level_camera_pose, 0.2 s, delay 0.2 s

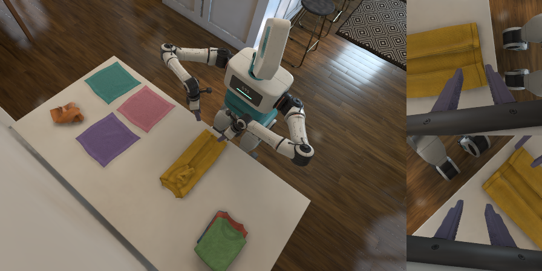R 79 1205 781, 21 98 -5, -1 -5 -100, 44. L 218 1249 668, -29 95 15, 62 6 78, 46. Base. Camera 2128, 8 88 47, 100 -9 0
R520801445521598495499495400044 L554812417471595515562506578046 B500500500

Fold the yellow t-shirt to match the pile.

R525806441528595485476492403044 L556813416467593518562507578046
